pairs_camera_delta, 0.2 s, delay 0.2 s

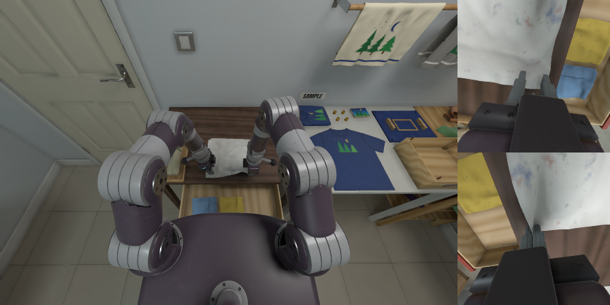R 112 101 918, 0 55 84, 1 -84 55, 5. L -89 84 917, 21 51 83, 0 85 -53, 31. Base. Head 0 57. Camera 1633, 0 -54 -84

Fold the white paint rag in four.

R: position x=+0 y=+0 z=+0 grip=-5 | L: position x=-2 y=+8 z=-2 rotation rx=-0.3 ry=+0.0 rz=+0.1 | base forward=+0 left=+0 turn_left=+0.0
